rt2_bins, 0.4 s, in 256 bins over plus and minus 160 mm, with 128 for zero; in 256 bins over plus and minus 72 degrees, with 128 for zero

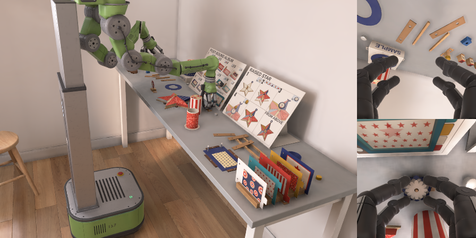R 613 -169 24, 0 0 -100, 0 -100 0, 18, tips 19 -16 145, 18 18 145, -18 18 145, -18 -18 145. L 495 382 185, 52 23 -82, -45 89 -4, 56, tips 18 36 147, 18 -36 147, -18 -35 147, -18 36 147. Base. Camera -256 -1632 763, 38 81 -44, 91 -41 4

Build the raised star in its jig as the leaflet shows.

0 129 128 140 128 128 128 249 128 126 129 128 130 130 128 130 129 128 126 130 128 128 128 128 128 128 141 128 128 128 128 128 128 128 128 128 128 128 128 128 128 128
